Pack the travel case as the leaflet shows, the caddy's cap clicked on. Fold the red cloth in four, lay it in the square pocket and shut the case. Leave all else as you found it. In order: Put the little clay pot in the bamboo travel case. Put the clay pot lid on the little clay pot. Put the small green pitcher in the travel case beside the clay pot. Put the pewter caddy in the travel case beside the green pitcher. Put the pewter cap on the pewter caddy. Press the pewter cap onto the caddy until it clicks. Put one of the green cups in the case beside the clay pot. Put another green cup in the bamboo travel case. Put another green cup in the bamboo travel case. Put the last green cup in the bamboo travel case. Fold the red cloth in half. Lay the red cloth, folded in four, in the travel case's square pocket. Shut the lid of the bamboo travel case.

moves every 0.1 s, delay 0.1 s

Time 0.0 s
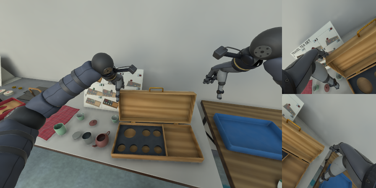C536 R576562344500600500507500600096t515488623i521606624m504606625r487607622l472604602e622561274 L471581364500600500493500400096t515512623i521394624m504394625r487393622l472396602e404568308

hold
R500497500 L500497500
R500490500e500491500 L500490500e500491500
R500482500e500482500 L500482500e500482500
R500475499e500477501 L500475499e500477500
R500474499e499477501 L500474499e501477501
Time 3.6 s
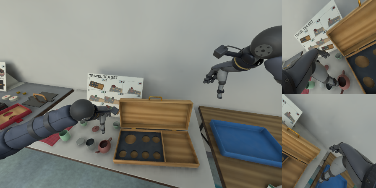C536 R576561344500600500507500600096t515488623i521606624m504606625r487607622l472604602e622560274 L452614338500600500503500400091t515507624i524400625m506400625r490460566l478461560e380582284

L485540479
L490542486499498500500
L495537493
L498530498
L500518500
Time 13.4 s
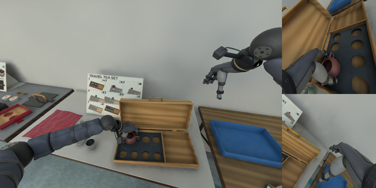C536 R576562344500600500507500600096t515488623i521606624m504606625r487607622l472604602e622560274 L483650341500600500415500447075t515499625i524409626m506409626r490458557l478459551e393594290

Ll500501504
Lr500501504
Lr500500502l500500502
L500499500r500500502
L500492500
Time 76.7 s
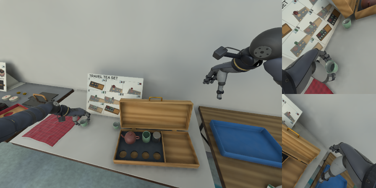C536 R576562344500600500507500600096t515488623i521606624m504606625r487607622l472604602e622560274 L396651373500600501425500434046t515484624i524422626m506423625r490460566l478461560e379572287

Lt500496500i500506500m500505500
Lt500501500i500501500m500505500
Lt500499500i500502500m500501500
Lt500492499i500503499m500502499r500500499l501500499
Lt501485497i499506498m500504498r500500497l501500497
Lt501484497i499507498m500506498
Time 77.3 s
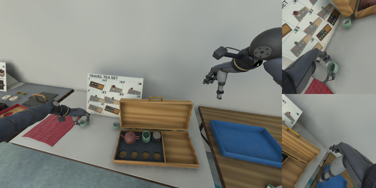C536 R576562344500600500507500600096t515488623i521606624m504606625r487607622l472604602e622560274 L396651373500600501425500434040t515482624i524427626m506428626r490460566l478461559e379572287

Lr500500497
Li499509499m500507498r500500497l501500498
Ll501500498
Lr500500497l500500498
Lr500500497l500500498
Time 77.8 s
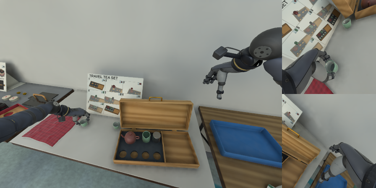C536 R576562344500600500507500600096t515488623i521606624m504606625r487607622l472604602e622560274 L396651373500600501425500434038t515480624i524427625m506428625r490460561l479460556e379572287

hold
Lr500499498l500499498
hold
L500499500
L500491500r499499499l500499498
L501481499
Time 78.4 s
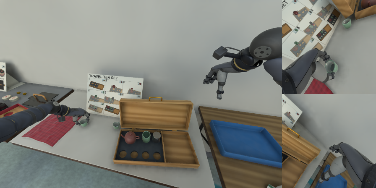C536 R576562344500600500507500600096t515488623i521606624m504606625r487607622l472604602e622560274 L396651373500600501425500434038t515480624i524427626m506428625r491460558l479459552e379572287

L507472495
L516468489r500499499
L528470481
L537475474e484478479
L543482470r500498499
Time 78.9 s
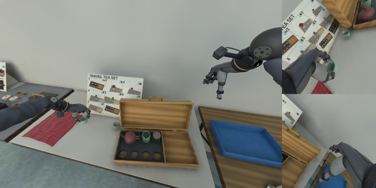C536 R576562344500600500507500600096t515488623i521606624m504606625r487607622l472604602e622560274 L405636368499600501425500434037t515480624i524427626m506428625r490458556l478459551e373564281

L545486469
L546490469
L546493469
L547495469e499492497
L547497468e502492503
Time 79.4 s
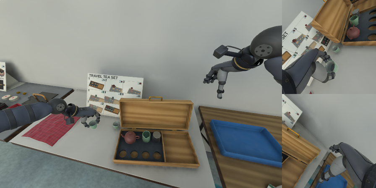C536 R576561344500600500507500600096t515488623i521606624m504606625r487607622l472604602e622560274 L428630351499600501425500434037t515480624i524427626m506428625r490457556l478459551e368557273

L547499468
L546501469
L546502469
L546504469
L546508469499500499500
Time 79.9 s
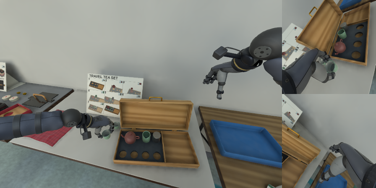C536 R576562344500600500507500600096t515488623i521606624m504606625r487607622l472604602e622560274 L453630334499600501425500434037t515480624i524427626m506428625r490457556l478459551e370555276

L544511470
L539517474e519515525
L531523479
L518525488
L506523495
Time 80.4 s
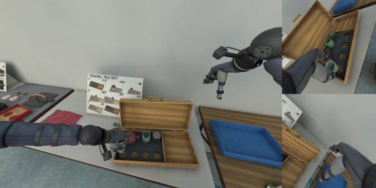C536 R576562344500600500507500600096t515488623i521606624m504606625r487607622l472604602e622560274 L473639320500600500425500434037t515480624i524427626m506428625r490457556l478459551e378563288

L500515499
L499506500
hold
hold
hold
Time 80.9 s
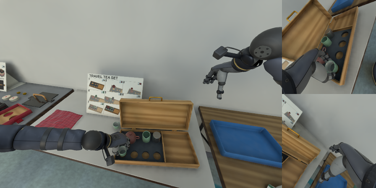C536 R576562344500600500507500600096t515488623i521606624m504606625r487607622l472604602e622560274 L473644320500600500425500434037t515480624i524427626m506428625r490457556l478459551e380567289

L499501500
L499502499
L499504499
L499505499
L500506500500499501500
L500506500
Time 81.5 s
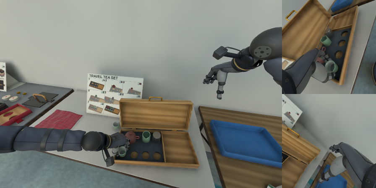C536 R576562344500600500507500600096t515488623i521606624m504606625r487607622l472604602e622560274 L473646319500600500425500434037t515480624i524427626m506428625r490457556l478459551e380568289

L500505500500500500500
L500505500
L500505500
L500505500
L500503500
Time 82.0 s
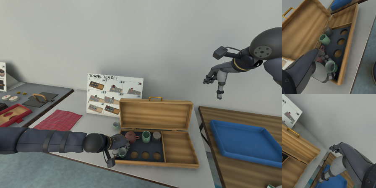C536 R576562344500600500507500600096t515488623i521606624m504606625r487607622l472604602e622560274 L473649319500600500425500434037t515480624i524427626m506428625r490457556l478459551e381570289

hold
L500500500
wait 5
Lt501491499i500505499m500504499
L499500499t500498500i500501500m500501500
Lt500501500i500499500m500499500
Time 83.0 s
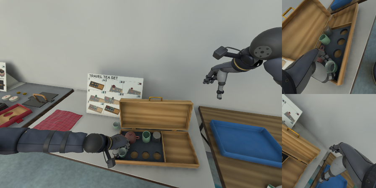C536 R576562344500600500507500600096t515488623i521606624m504606625r487607622l472604602e622560274 L473649319500600500425500434038t515481624i524428626m506429625r490457556l478459551e381570290

Lt500502500i500497500m500497500
L500501500t500503500i500496500m500496500
Lt500506500i500493500m500493500r500501501l500501501
Lt500506500i500493500m500492500r500501502l501502503
Lr500502506l500502505
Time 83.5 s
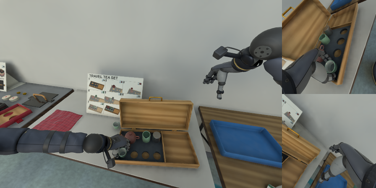C536 R576562344500600500507500600096t515488623i521606624m504606625r487607622l472604602e622560274 L473649319500600500425500434049t515486624i524421626m506422625r490457556l478459551e381570289

Lr500501504
Lr500502506
Lr500501505l500499503
hold
L500497500l501500503
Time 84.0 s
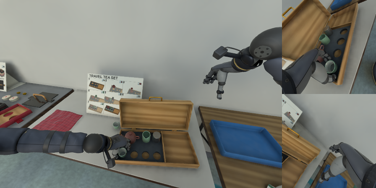C536 R576562344500600500507500600096t515488623i521606624m504606625r487607622l472604602e622560274 L473649319500600500425500434056t515488624i524418626m506418625r490460564l478460557e381570289

L500489500r500500501
L498481501500499500500
L492476503500496500500
L484475509500492500500l500500501
L472480518500488500500
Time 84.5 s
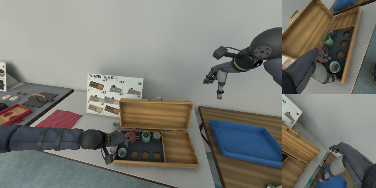C536 R576562344500600500507500600096t515488623i521606624m504606625r487607622l472604602e622560274 L470641320500600500428500431056t515489624i524418626m506418625r490460566l479461559e379567288

L464485526500486500500
L463490533500485500500
L468494539500484500500e496492495
L477497544500484500500e504493507
L486500548500485500500
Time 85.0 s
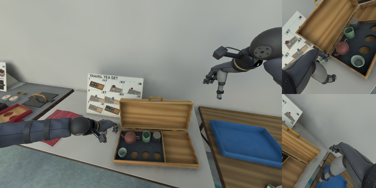C536 R576562344500600500507500600096t515488623i521606624m504606625r487607622l472604602e622560274 L454635337500600500449500414056t515489624i524418626m506418625r490460566l479461560e373562281

L495502550500485500500
L502505549500485501500
L508509545501485501500
L511511537501487500500
L510514524501491500500
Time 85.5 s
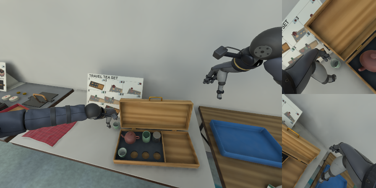C536 R576562344500600500507500600096t515488623i521606624m504606625r487607622l472604602e622560274 L454637362500600500474500403056t515489624i524418626m506418625r490460566l479461560e383563293

L506513513501494500500e514505512
Le507501506
L501501501
hold
hold
L499511499
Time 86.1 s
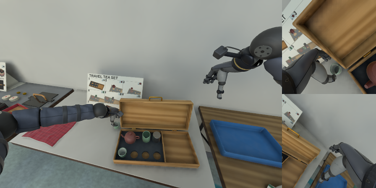C536 R576562344500600500507500600096t515488623i521606624m504606625r487607622l472604602e622560274 L456641367500600500481500402056t515489624i524418626m506418625r490460566l479461560e389565298

L499521499
L499523500
L500518500
L500511500
hold
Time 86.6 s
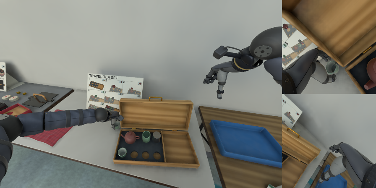C536 R576562344500600500507500600096t515488623i521606624m504606625r487607622l472604602e622560274 L456650367500600500481500402056t515489624i524418626m506418625r490460566l479461560e391570298

hold
hold
Lt500495500i500505500m500505500
hold
Lt500495500i500505500m500505500
Lt500496500i500506500m500505500
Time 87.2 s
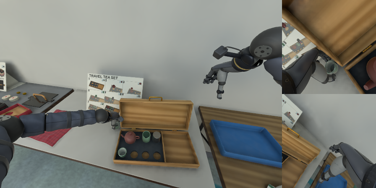C536 R576562344500600500507500600096t515488623i521606624m504606625r487607622l472604602e622560274 L456651367500600500481500402050t515486624i524421626m506421625r490460566l479461560e391571299

Lt500496500i500506500m500505500
Lt500496500i500506500m500505500
Lt500496500i500503500m500505500
Lt500501500i500501500m500505500
Lt500499500i500502500m501500500
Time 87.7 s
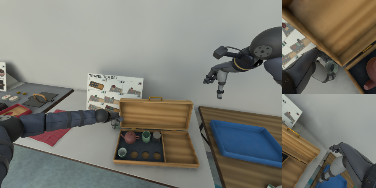C536 R576562344500600500507500600096t515488623i521606624m504606625r487607622l472604602e622560274 L456651367500600500481500402040t515482625i524427626m506428625r490460566l479461560e391571299

Lt500493499i499505499m500501499r500500499l500500499
Lt501486498i499507499m500503499r500500497l500500497
Lt501483497i499508498m500506498l501500497
Li499508498m500506498r500500497
Li499510498m500507498r500500497l501499498
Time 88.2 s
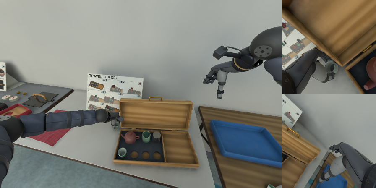C536 R576562344500600500507500600096t515488623i521606624m504606625r487607622l472604602e622560274 L456651367500600500481500402038t515481624i524428626m506429625r490460564l479461557e391571299

Ll501500498
Lr500500497l500500498
Lr500500497l500500498
hold
Lt502484497r500499497l500499498
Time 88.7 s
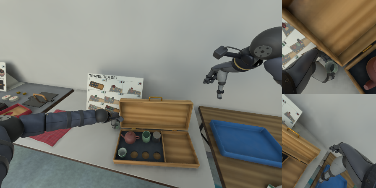C536 R576562344500600500507500600096t515488623i521606624m504606625r487607622l472604602e622560274 L456651367500600500481500402037t515481624i524429626m506429625r490460559l479460554e391571299

hold
L500495500
L500486500r499499499l500499498
L498476495500502500500
L494470486500505500500
L490469474500509500500r500498499e477480481
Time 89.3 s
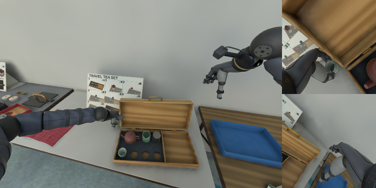C536 R576562344500600500507500600096t515488623i521606624m504606625r487607622l472604602e622560274 L456645366500600500480500402037t515481624i524429626m506429625r490459557l478459551e389568297

L486473462499511500500e471481472
L486479453499511500500e470485467
L489484449500512500500
L496488447500512500500
L505490447499512500500
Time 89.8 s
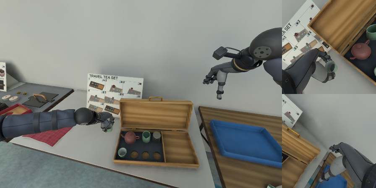C536 R576562344500600500507500600096t515488623i521606624m504606625r487607622l472604602e622560274 L449633347500600501462501408037t515481624i524429626m506429625r490457556l478459551e374560283

L517494451499512500500
L530497458499512500500
L541501467499512500500e512503520
L548505477499512500500e523503535
L551508486499511500500
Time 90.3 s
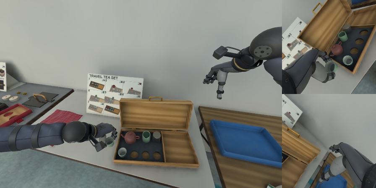C536 R576562344500600500507500600096t515488623i521606624m504606625r487607622l472604602e622560274 L460630323500600501443500418037t515481624i524429626m506429625r490457556l478459551e372561279

L553510493500511500500
L549514497500511500500
L542521500500511500500
L528524501500508500500
L512524501e513513508
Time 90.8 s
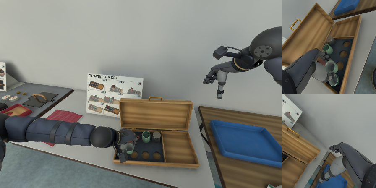C536 R576562344500600500507500600096t515488623i521606624m504606625r487607622l472604602e622560274 L486637318499600500427499431037t515481624i524429626m506429625r490457556l478459551e390567298

L502518500e504510501
Le500505499
L499501500
hold
hold
